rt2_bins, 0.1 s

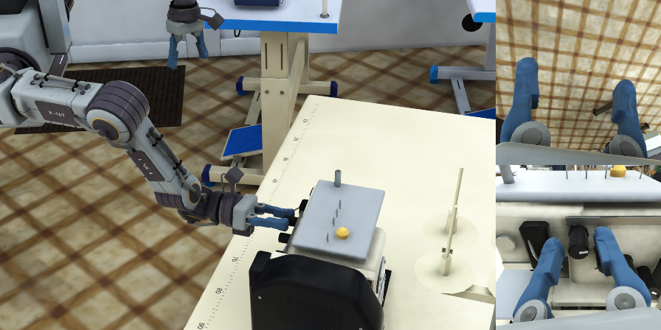R 552 -354 1013, 94 -35 0, -34 -91 26, 29. L 369 33 1164, -1 -11 -99, -77 -64 7, 72. Base. Camera 482 -1351 1855, 1 81 -58, 100 -3 -4

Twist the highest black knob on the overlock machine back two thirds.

0 128 128 128 129 128 128 152 128 128 128 128 128 128 0 128 128 128
